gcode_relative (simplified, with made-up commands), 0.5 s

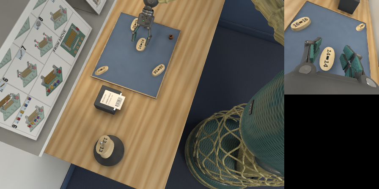R 770 -328 79, 4 70 -71, 100 -4 1, 67. Base. Camera 527 401 1369, 10 -31 -95, -95 -30 0

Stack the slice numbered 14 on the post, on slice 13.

G91 G1 X-1.3 Y-3.4 Z0.1
